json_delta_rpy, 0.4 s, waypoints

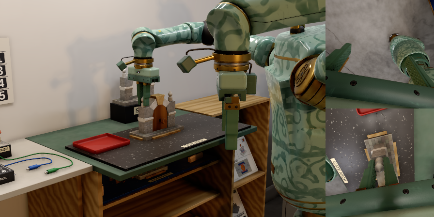R 566 -244 134, 0 0 -100, 77 -63 0, 16. L 320 440 229, 0 0 -100, 0 -100 0, 110. Base. Camera 378 1256 468, 8 -97 -23, -100 -8 0

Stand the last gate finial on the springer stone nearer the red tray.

{"right": {"position": {"x": -0.1, "y": -0.1, "z": -0.6}, "rotation": {"roll": 0.0, "pitch": -0.3, "yaw": 0.1}, "grip": 0.40}, "left": {"position": {"x": 0.5, "y": 0.3, "z": 0.0}}}
